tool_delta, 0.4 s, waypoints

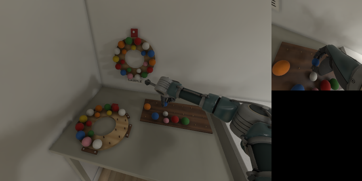R 183 497 549, 0 100 1, 61 -1 80, 24, tips 15 27 124, 24 65 125, 6 66 125, -10 40 61, -21 40 55. Base. Head -7 36. Camera 559, 0 58 81, 100 0 0

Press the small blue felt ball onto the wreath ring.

R531457466500500471485t501516496i499492498m500492497r500500497l500500497 B500500500
